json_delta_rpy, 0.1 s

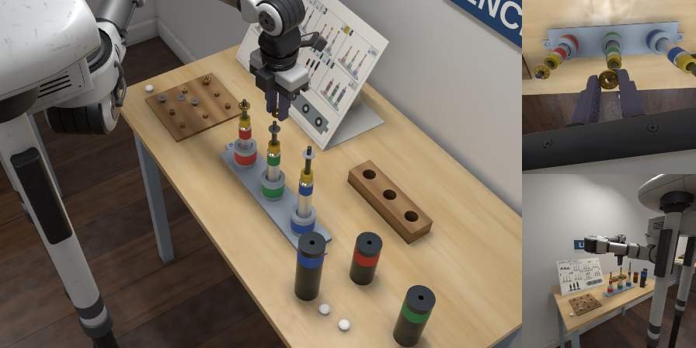R 587 -65 253, 0 0 -100, 16 -99 0, 22. Base. Camera 67 -784 1074, 37 55 -75, 83 -55 0

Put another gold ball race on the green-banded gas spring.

{"arm": {"position": {"x": -0.5, "y": -0.3, "z": -0.4}, "grip": 0.00}}
